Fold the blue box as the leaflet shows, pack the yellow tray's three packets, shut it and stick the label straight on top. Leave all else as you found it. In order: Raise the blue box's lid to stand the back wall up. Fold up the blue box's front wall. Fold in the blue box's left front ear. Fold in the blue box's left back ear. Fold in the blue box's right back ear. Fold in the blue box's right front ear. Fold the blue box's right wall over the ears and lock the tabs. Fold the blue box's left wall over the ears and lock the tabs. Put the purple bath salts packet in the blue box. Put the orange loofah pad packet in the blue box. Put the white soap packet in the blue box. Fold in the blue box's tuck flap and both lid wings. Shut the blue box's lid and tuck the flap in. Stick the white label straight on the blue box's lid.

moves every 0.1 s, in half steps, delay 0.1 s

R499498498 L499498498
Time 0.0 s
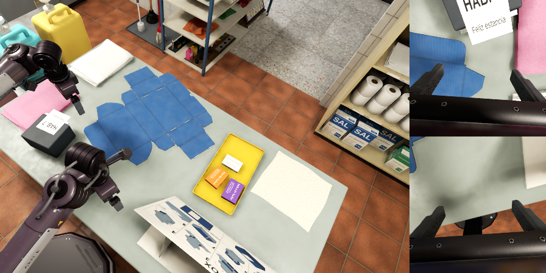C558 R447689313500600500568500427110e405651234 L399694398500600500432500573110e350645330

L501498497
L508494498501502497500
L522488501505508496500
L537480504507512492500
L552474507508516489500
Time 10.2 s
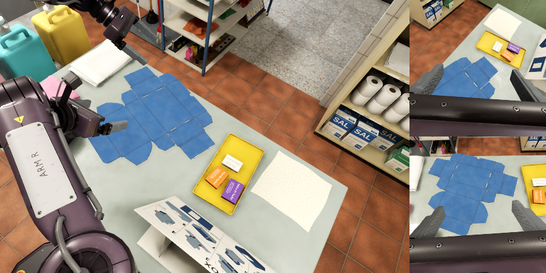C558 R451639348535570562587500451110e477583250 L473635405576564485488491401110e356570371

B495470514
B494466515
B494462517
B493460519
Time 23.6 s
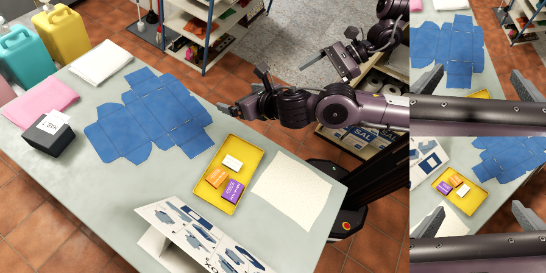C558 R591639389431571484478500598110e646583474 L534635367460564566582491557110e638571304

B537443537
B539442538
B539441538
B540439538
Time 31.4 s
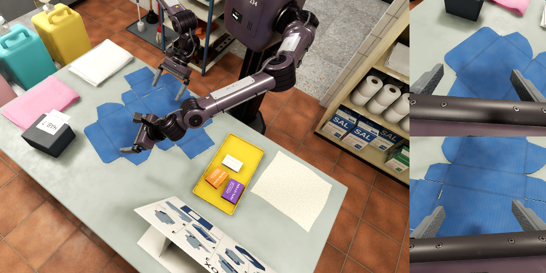C558 R479702424460571442418500557110e462646524 L452698369426564522522491597110e571634392

R499568485 L503596483
R500564487e503524496 L503578488
R502546495e503512496 L505556496
R504526503498498501500 L505534502
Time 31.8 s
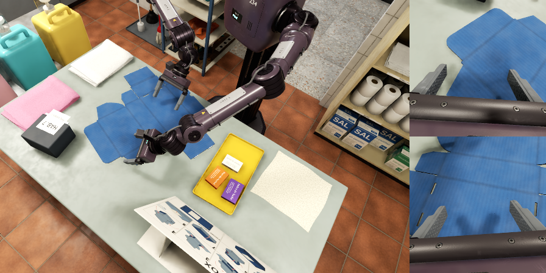C558 R479716420460571442418500557096e464653523 L452717365426564522521491597100e566646394

R504518503 L504514505
R501520502
R498514501
hold
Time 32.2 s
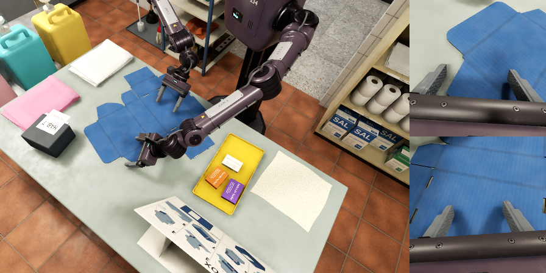C558 R480721420460570441417500556080e464654523 L452720364425563521522493597100e564649396

hold
hold
L507506510502498504500
L512502516501498511500
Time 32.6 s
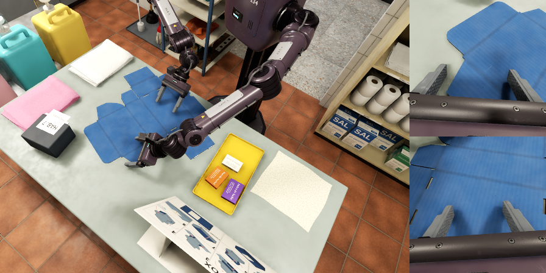C558 R479721420460569440417500556080e464654523 L452720364425562520521494598100e564649396

L516504519502500508500
R503514507 L517504521
R508514516504498498500 L522506523502500495500
R512514525504496498500 L527506525501502493500
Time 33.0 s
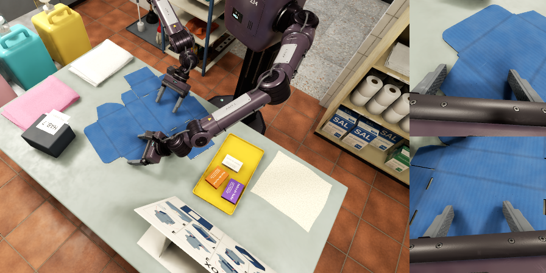C558 R479721420460569440417500556080e464654524 L454720367421558519521496598101e571649392

R515514528504494498500 L531506528501502493500
R515514528504494498500 L533504528501502493500
R514514529504494498500 L532504529503502492500
R513514527504494498500e495494513 L532504529503502492500
